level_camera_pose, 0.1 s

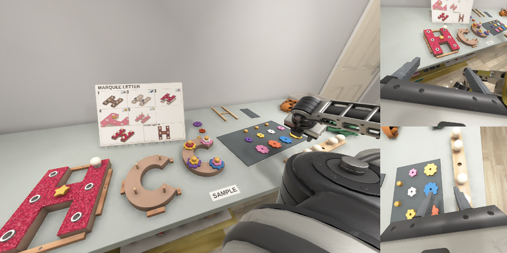R 476 315 442, 55 75 37, 51 5 -86, 48. L -449 183 -96, 23 56 80, 96 0 -28, 110. Base. Head -44 32. Camera 405, 0 52 85, 100 0 0
R619579361555575537551505414048 L388546226523556580596500472110 B500500500 E500500

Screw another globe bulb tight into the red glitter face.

R632580362558571539553504415048 E499500
